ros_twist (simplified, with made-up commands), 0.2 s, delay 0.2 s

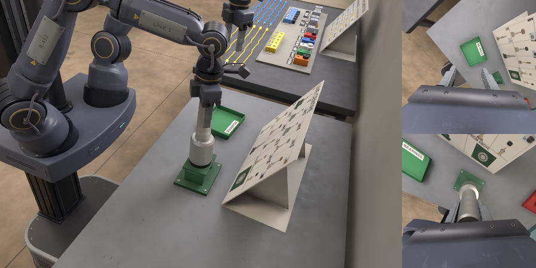R 497 3 231, 0 0 -100, 54 -84 0, 41. L 458 335 312, 0 0 -100, 79 -62 0, 60. Base. Camera 715 -659 747, -25 73 -64, 92 38 8

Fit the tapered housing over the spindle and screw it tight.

right_twist: {linear: {x: 0.000, y: 0.000, z: 0.000}, angular: {x: 0.00, y: 0.00, z: 0.00}}
right_gripper: {position: 0.052}
left_twist: {linear: {x: 0.000, y: 0.000, z: 0.000}, angular: {x: 0.00, y: 0.00, z: 0.00}}
left_gripper: {position: 0.060}
cmd_vel: {linear: {x: 0.000, y: 0.000}, angular: {z: 0.00}}
